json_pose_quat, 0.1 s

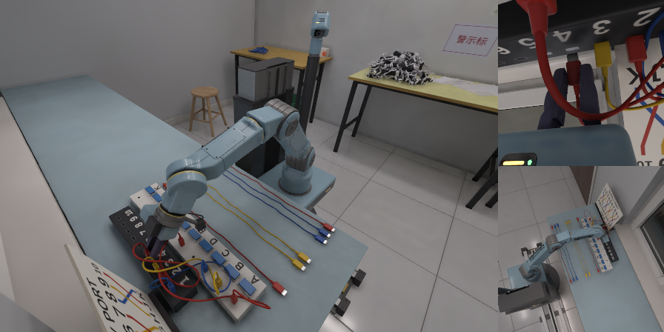R 114 -718 70, -1 -61 -79, 100 0 -1, 15. Base. Camera 478 -782 555, -55 58 -60, 72 70 2
{"arm": {"position": [0.114, -0.718, 0.070], "rotation": [0.225, 0.668, 0.670, -0.232], "gripper": 0.015}, "base": [0.000, 0.000, 0.000]}

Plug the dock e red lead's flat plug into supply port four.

{"arm": {"position": [0.114, -0.718, 0.061], "gripper": 0.000}}
